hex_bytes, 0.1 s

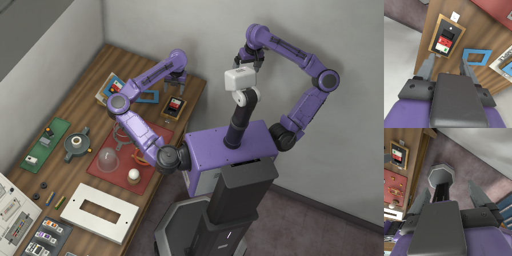R 394 1306 1221, 0 100 0, 96 0 29, 94. L 96 1501 1241, 0 100 0, -99 0 11, 64. Base. Camera 1632, 10 82 56, 99 -12 0

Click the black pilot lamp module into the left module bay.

80080080080080080000083D9157E47FF7FC647473800800800
